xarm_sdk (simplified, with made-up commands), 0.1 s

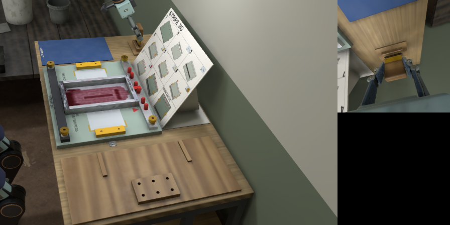R 713 330 81, 46 0 -89, -1 100 -1, 59. Base. Camera 251 -1200 943, 31 71 -63, 94 -31 12
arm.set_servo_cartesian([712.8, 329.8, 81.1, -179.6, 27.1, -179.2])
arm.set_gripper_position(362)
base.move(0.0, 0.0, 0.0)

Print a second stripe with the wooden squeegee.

arm.set_servo_cartesian([712.3, 328.7, 78.9, -179.7, 27.1, -179.5])
arm.set_gripper_position(302)
base.move(0.0, -0.2, 0.0)
